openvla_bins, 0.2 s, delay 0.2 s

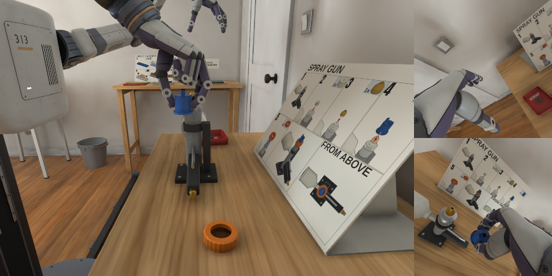R -45 -71 454, 1 95 31, 100 -3 4, 25, tips 15 26 124, 24 65 125, 7 66 125, -10 42 56, -22 42 51. L -1 -385 848, 1 95 31, -100 2 -3, 96, tips 15 12 123, 21 -106 124, 4 -106 125, -13 -107 122, -28 -104 102. Camera 276, -1 -95 -31

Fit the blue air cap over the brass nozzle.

131 109 148 128 128 128 26 128 128 128 128 128 128 128 128 128 128 128 128 128 128 128 128 128 128 128 128 128 255 128 128 128 128 128 128 128 128 128 128 128 128 128 128 128
